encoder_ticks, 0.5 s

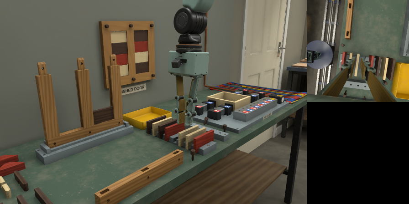R joints -9 34 122 11 24 89, 654 124 93, 0 8 -100, 100 -1 0, 23. Torso joints 135. Base. Camera 87 803 412, 70 -65 -28, -69 -73 -3
1947,2431,3436,2175,2323,3060,23,135,0,0,2048

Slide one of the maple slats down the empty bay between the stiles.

1943,2435,3436,2157,2318,3080,23,135,0,0,2048
